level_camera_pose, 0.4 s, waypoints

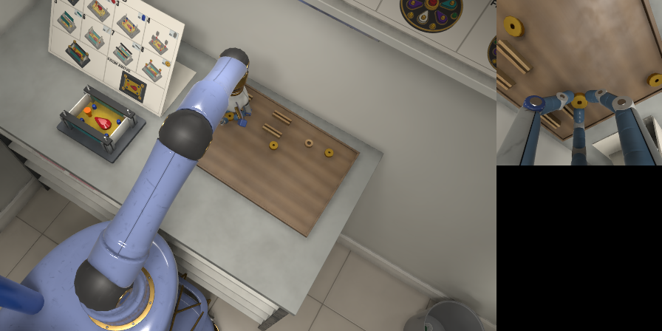R 34 1167 666, 0 100 1, -98 0 19, 20, tips 0 -18 146, 16 10 146, -16 9 146. Base. Camera 2079, 7 91 40, 100 -7 0
R509792417500600501402500519020t500500500i500500500m500500500 B500500500

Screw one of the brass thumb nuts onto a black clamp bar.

R490787416500600501403500476005t500514493i484490491m516491491
